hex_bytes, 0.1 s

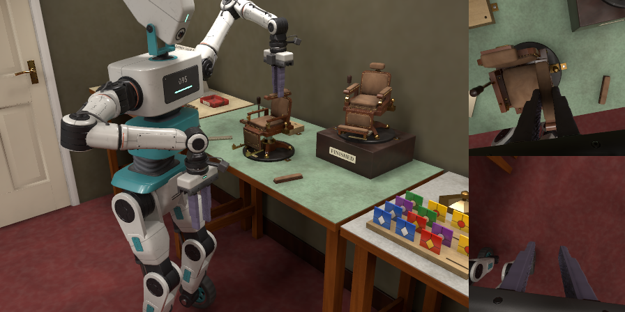R -123 700 1135, 0 100 0, -57 0 -82, 40. L 157 484 1718, 1 100 1, 54 0 -84, 19. Base. Camera 753, -1 40 92, 100 4 0

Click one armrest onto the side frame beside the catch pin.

800800800800800800B007DE8018C98067F87D2FFF800800800
